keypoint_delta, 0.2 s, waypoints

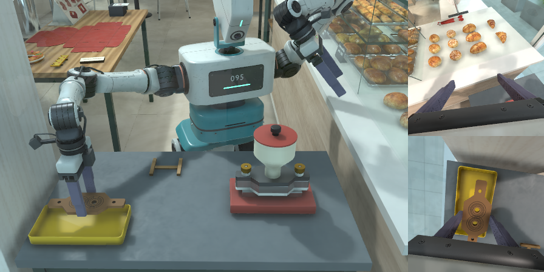R -335 699 828, 1 100 0, 4 0 100, 79. L 386 491 1096, 63 77 -14, -22 0 -97, 128. Base. Camera 788, -1 52 85, 100 3 0

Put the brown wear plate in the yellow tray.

R485511492496500512495500489 L500500501499500498501501498 B500500500
